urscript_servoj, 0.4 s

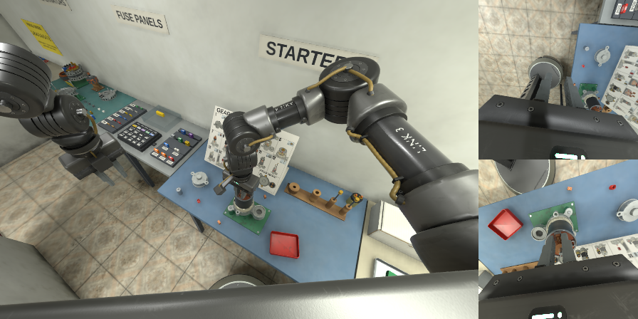R joints 93 2 -112 104 -68 -3 47, 431 -28 201, 0 0 -100, 59 81 0, 14. L joints -46 140 37 129 -54 13 34, 420 321 356, 0 0 -100, 72 -69 0, 26. Torso joints 936. Base. Camera 126 -4 776, 62 -4 -78, -6 -100 0
servoj([1.6149, 0.0304, -1.9633, 1.8138, -1.1794, -0.0512, 0.8214]) # right
rq_move(223) # right
servoj([-0.7970, 2.4459, 0.6499, 2.2557, -0.9438, 0.2275, 0.5949]) # left
rq_move(196) # left
set_torso([0.936])
set_base([0.000, 0.000, 0.0000])

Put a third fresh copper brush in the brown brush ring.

servoj([1.7045, 0.1016, -1.9266, 1.8724, -1.2033, 0.0253, 0.6689]) # right
rq_move(209) # right
servoj([-0.7991, 2.4492, 0.6510, 2.2526, -0.9432, 0.2288, 0.5956]) # left
set_base([0.000, 0.000, -0.0002])
